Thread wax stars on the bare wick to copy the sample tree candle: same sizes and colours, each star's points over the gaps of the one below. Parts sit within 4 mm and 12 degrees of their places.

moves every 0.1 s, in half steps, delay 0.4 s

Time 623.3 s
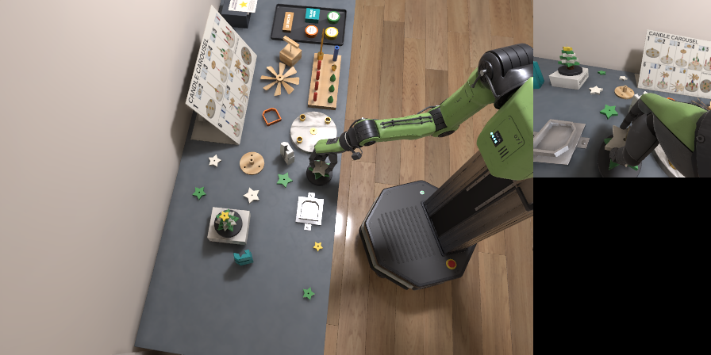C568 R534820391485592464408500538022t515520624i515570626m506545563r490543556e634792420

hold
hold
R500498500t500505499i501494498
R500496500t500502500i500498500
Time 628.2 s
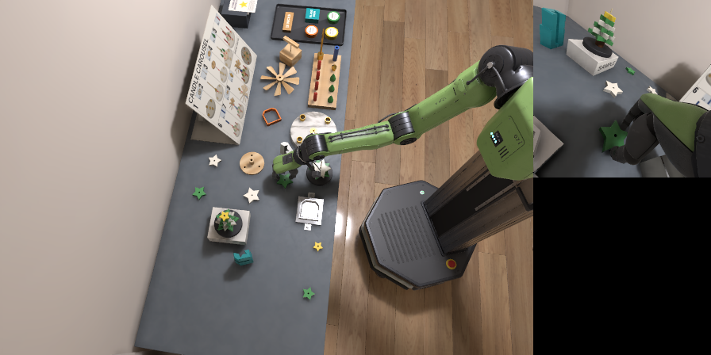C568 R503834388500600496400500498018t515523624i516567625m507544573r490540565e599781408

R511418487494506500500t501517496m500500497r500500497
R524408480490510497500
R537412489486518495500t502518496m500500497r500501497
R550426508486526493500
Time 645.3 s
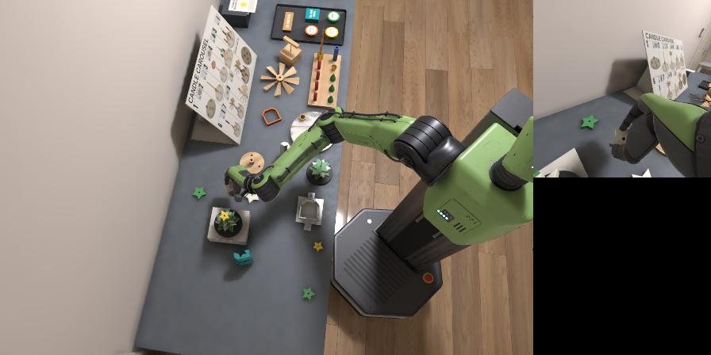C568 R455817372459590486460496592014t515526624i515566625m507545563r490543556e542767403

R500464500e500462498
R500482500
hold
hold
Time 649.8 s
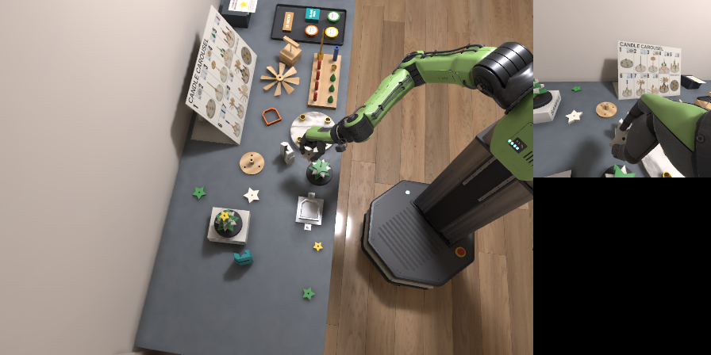C568 R523802395473591468423500564014t515526624i515566625m507545563r490543557e607760449

R543502487500482500500
R543504487500480500500
R535508489500484500500
R523512492498488500500
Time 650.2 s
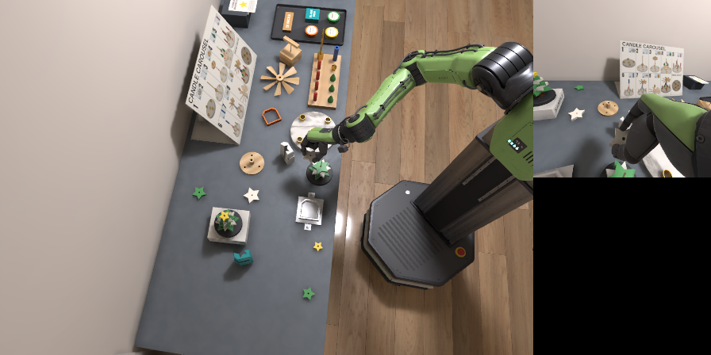C568 R525802394474591467421500561014t515526624i515566625m507545563r490543557e608760449

R512516495498490500500
R504518498500492500500
R502522500500492500500
R502528500500492500500
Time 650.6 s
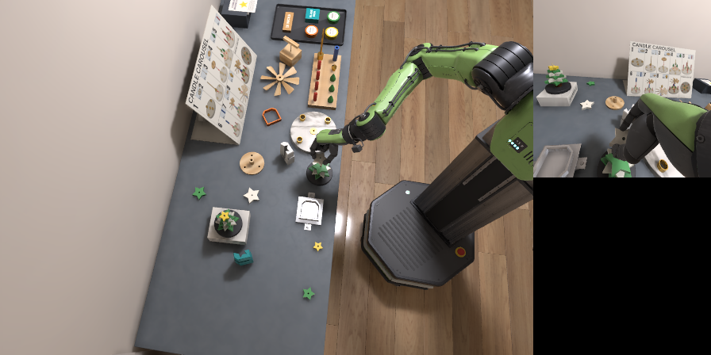C568 R533803392479591464414500551014t515526624i515566625m507545563r490543557e613758454

R500536500500490500500
R500542500500490500500
R500538500500492500500
R500528500500494500500
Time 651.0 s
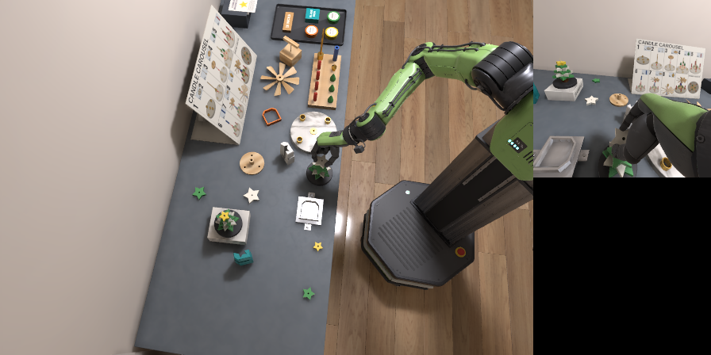C568 R534808391481591462411500545014t515526624i515566625m507545563r490543557e615758454

R500514500
hold
R500500500
hold
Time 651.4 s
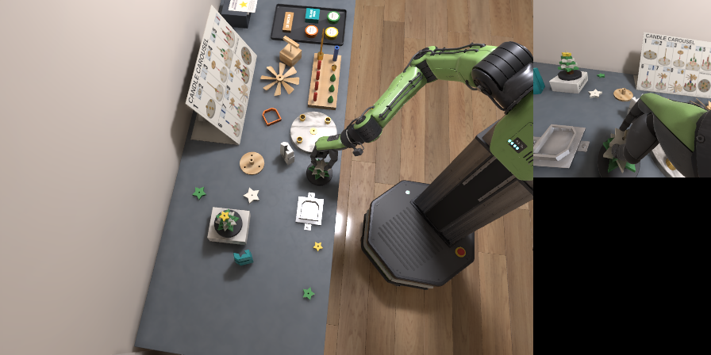C568 R534816391484591461408500539014t515526624i515566625m507545563r490543557e618760452

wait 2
R500498500t500504499i501497499
R500496500t500501500i500499500
R500496500t500498500i500501500
R500490500500502500500t500497500i500503500
R502468498500508500500t500496500i500504500
R500446494500512500500t500495500i500506500m500499503r500499502
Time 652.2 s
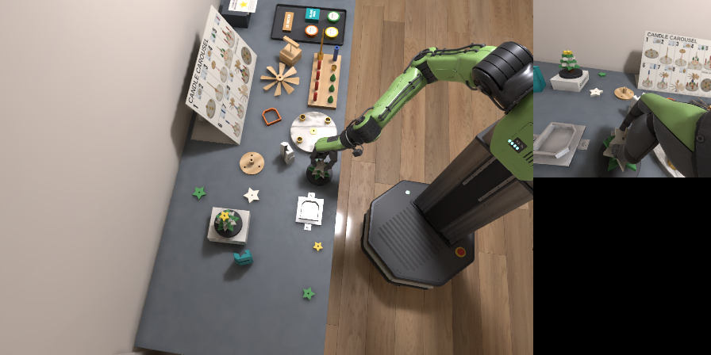C568 R534817391484591461408500538015t515526624i515566625m507545563r490543557e618761452

R496436476500510502500t500497500m500498506r500499505
R488442453498506502500m500498507r500499505
R480474426496492504500t500499500m500500506r500499506
R475506410496478506500m500500505r500499505
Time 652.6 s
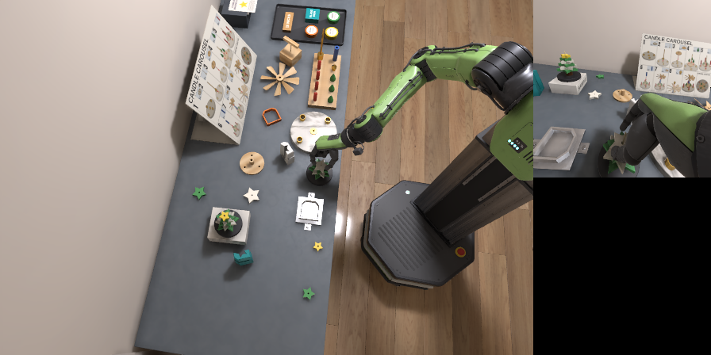C568 R535812391483591461409500542020t515523624i515570625m507545563r490543557e617760453

R473522402498474506500
R476526400498476504500
R482524398498478502500
R486522397500480498500
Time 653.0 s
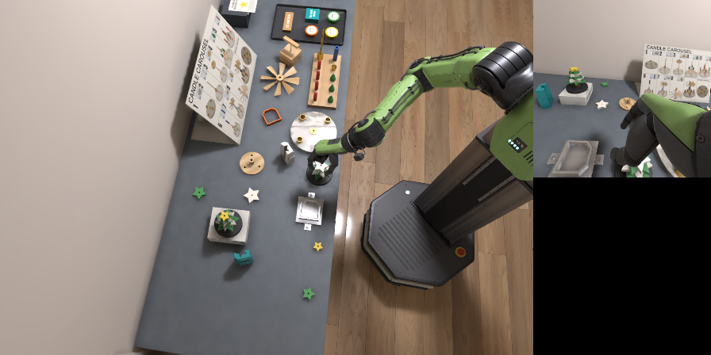C568 R531803380481589459409499541023t515520624i515574625m507543571r490541563e614764446

R488520397500480496500
R490522397500482496500
R490524399500482496500
R490524399500480498500
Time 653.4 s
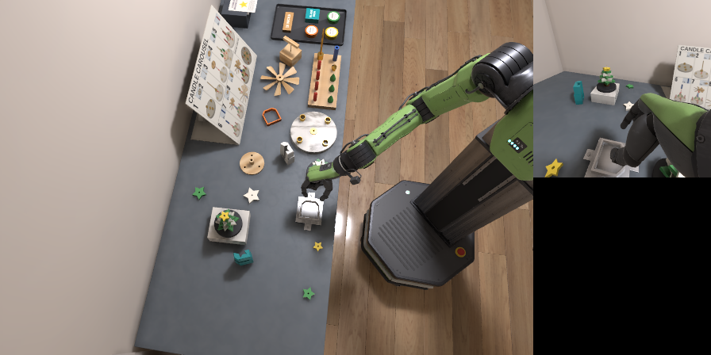C568 R527809358487589455403498524023t515520624i515574625m507543574r490541566e615775424

R488526399498480500500
R486526399498480502500
R486524399500480502500
R486520399500480502500
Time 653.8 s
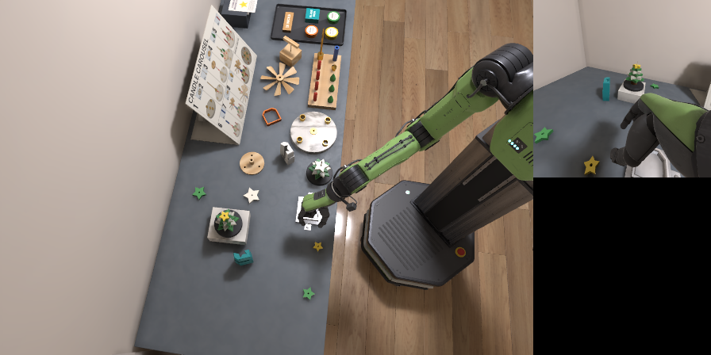C568 R524814336496589455400501510023t515520624i515574625m507543574r490541566e612778401

R486514397500482502500
R488510397500482500500
R491514405502484500500
R494520419502486500500
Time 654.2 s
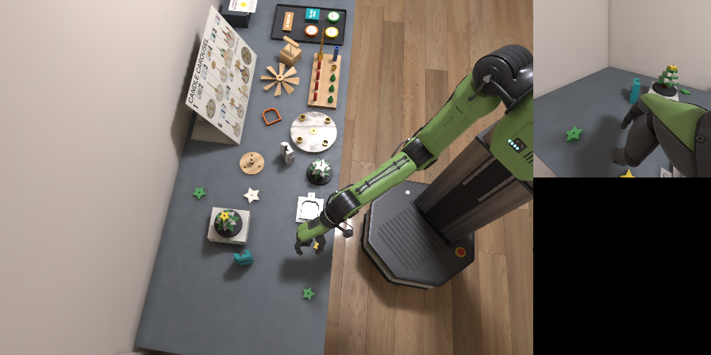C568 R522819314502589454400500495024t515520624i515574625m507543574r490541566e606776383

R498526450502490500500
R500526476
R500518494
hold
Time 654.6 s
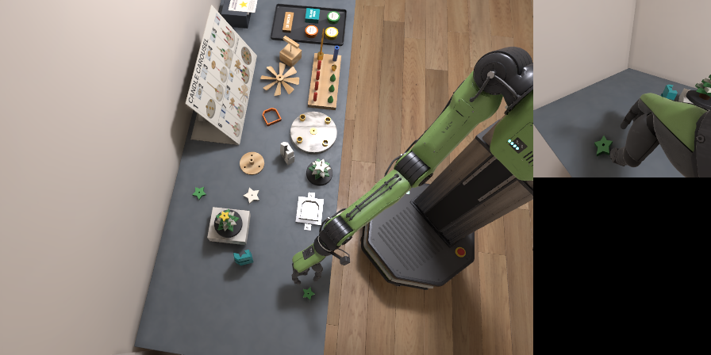C568 R520822293508589456402500482024t515520624i515574625m507543574r490541566e597767367

hold
hold
hold
hold
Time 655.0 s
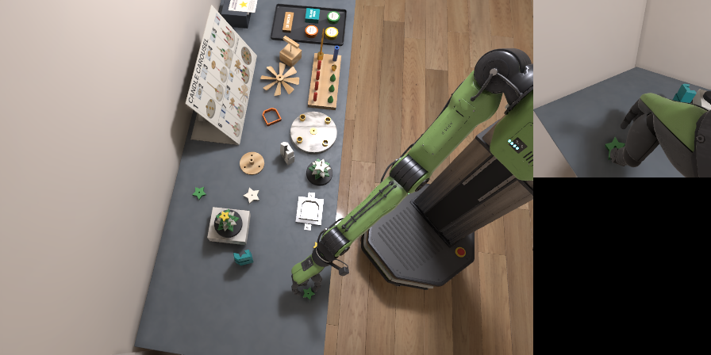C568 R520827288510590457402500478024t515520624i515574625m507543574r490541566e592761361

R500500502
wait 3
R506518500t500501500i500499500
R510532501t501505500i501495500r500500499
R508534501t500503500i500497500r500499500
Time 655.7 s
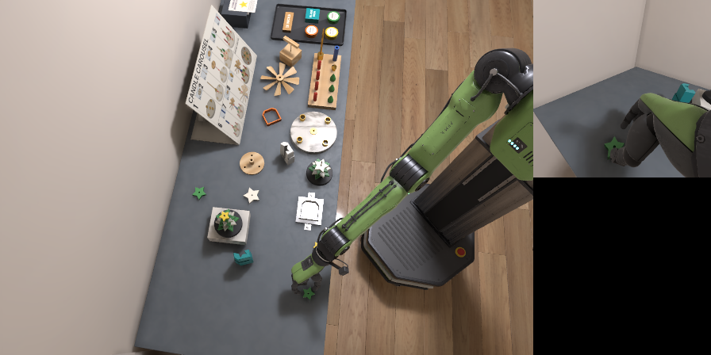C568 R520827288510590457402500479024t515520624i515574625m507543574r490541566e592761361

R502526500t500503500i500497500
R500518500t501509498i501491498m500500498r500500498
R500512500t500501500i500498500m499500500r500501500
Rt500507499i500493499m500500499r500501499
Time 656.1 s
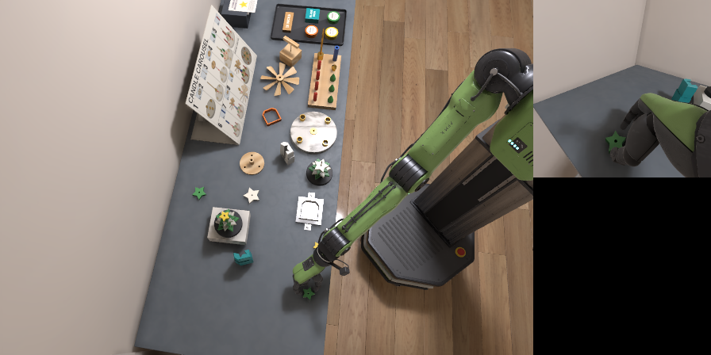C568 R521831288510590456402500479020t515522624i515571625m507543574r490541565e591761360

Rt499495501i499505501m500500502r500500502
R500502502t499495502
Rt499494502i499506501
Rt499501501i500498501
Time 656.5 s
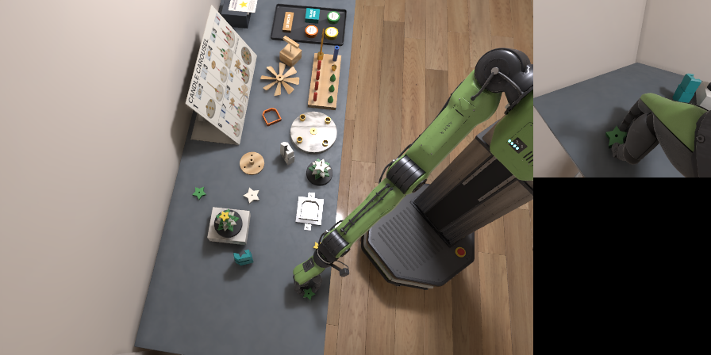C568 R521834288510589456402500479012t516527623i516566625m506543573r490540565e588758359

Rt499505500i500496500
Rt499506500i500494500
R502504500t499507500i500493500
hold
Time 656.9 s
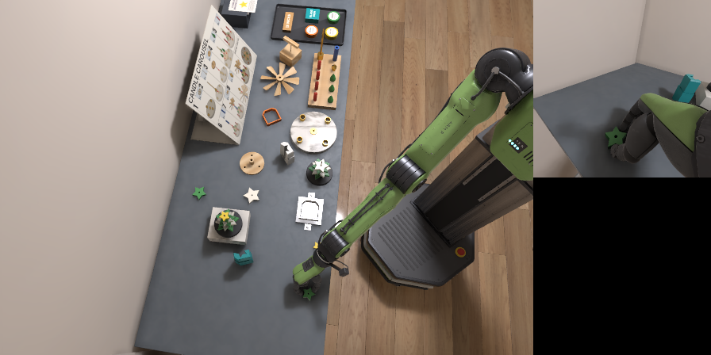C568 R521834288509589456402500479016t516525625i515570625m507543574r490540566e588758359

Rt499503499i500497499
Rt500510497i502492497m500500499r500500499
Rt500516495i502486495m500500497r500500497
R500502500t501520493i503483494
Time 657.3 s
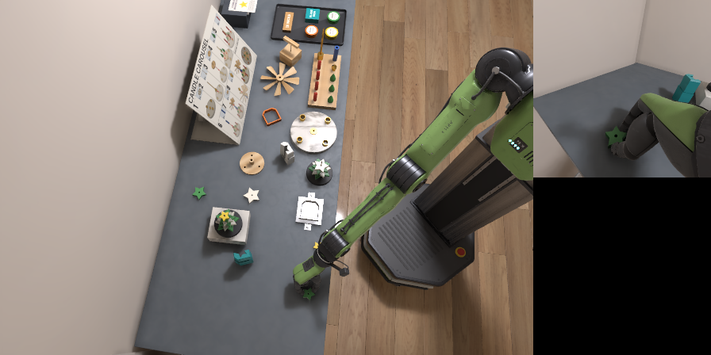C568 R521834288509590456402500479010t516528625i515565626m507543574r490540566e588758359

R500488500m500500497r500500497
R500470502t500516495i502486495m500500497r500500497
R501452514t500510497i501491497m500500497
R504446530500504500500t500508498i501492498m500500497r500500497
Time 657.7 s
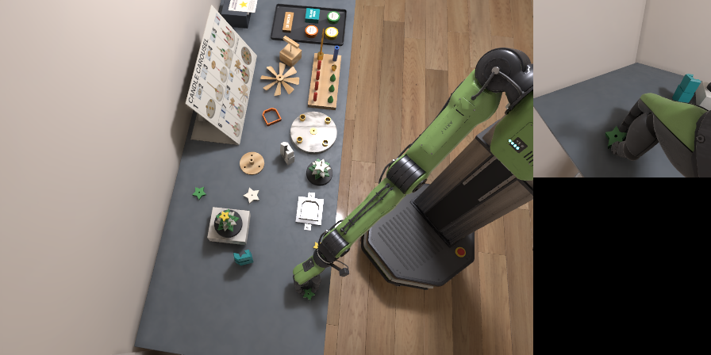C568 R521834288510590457402500479009t516529625i515563625m507543573r490540564e588758359

R506450557498510500500t500509498i501491498m500500497r500500497
R508458577498514502500t501511497i502489497m500500497
R513468593498516502500t501513496i502487496m500500497r500501497
R514476603498518504500t501515496i502485496m500500497
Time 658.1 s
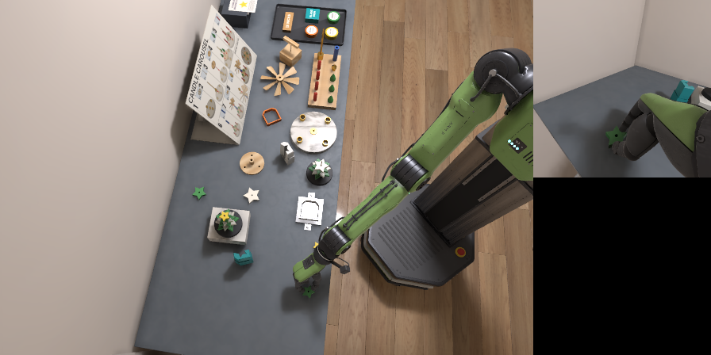C568 R521827290509590457402500479008t516530624i515564625m507544569r490540561e593763362

R518480606498518504500t501516495i502484495
R520478604498518504500t501518494i503482494m500501498r500501499
R522472602496518504500t501518495
R522466600496518504500r500502499
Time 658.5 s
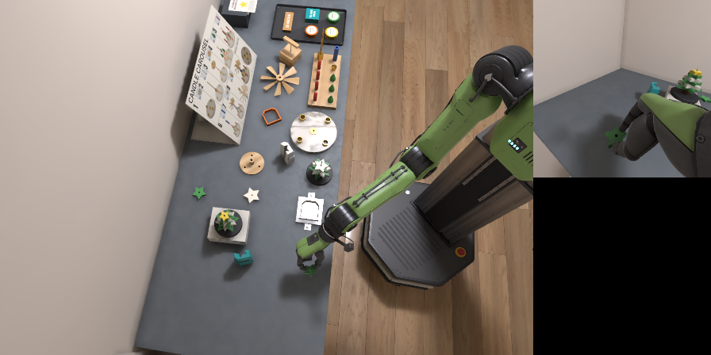C568 R523819308504589455401499489008t516530624i515564625m507544565r490541557e603773375

R520462600498518502500
R517458600500518502500
R511456597502518500500
R509454597502520500500
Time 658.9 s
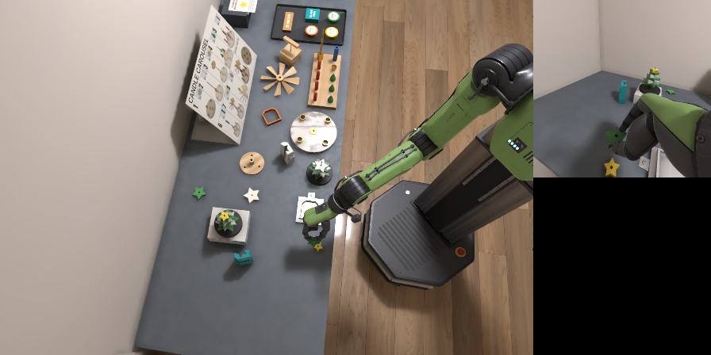C568 R527813330495588452400496503008t516530624i515563625m507545563r490542556e613779393

R507452597504520502500
R509452597506520502500
R511454597506520500500
R513462597506522500500
